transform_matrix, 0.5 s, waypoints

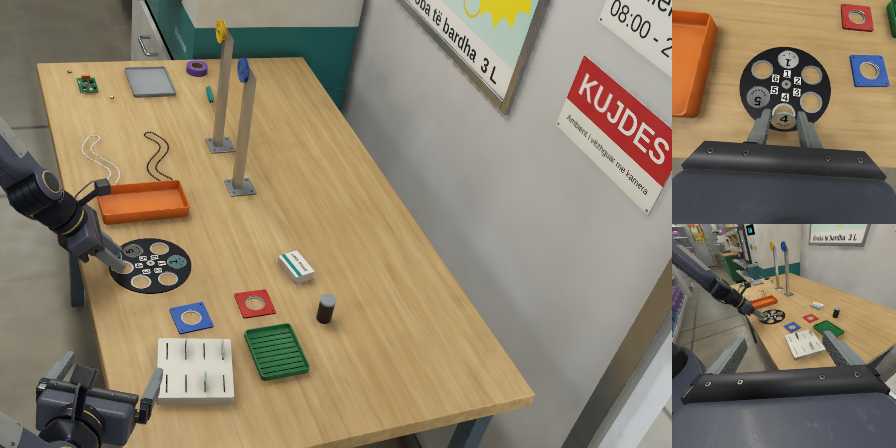R 354 -237 245, 57 78 -27, 81 -59 2, 110. L 503 201 32, 62 -10 -78, -15 -99 0, 37. Camera 126 -936 1109, 48 62 -61, 85 -49 18
right matrix: 0.145 0.811 0.567 0.354 0.234 -0.585 0.777 -0.237 0.961 0.020 -0.274 0.245; gripper: 0.110
left matrix: 0.768 -0.154 0.622 0.503 -0.119 -0.988 -0.097 0.201 0.629 0.001 -0.777 0.032; gripper: 0.037

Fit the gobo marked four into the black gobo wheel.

right matrix: 0.144 0.811 0.567 0.355 0.234 -0.585 0.777 -0.237 0.962 0.021 -0.274 0.245
left matrix: 0.767 -0.154 0.623 0.515 -0.125 -0.988 -0.091 0.199 0.629 -0.008 -0.777 0.023; gripper: 0.036
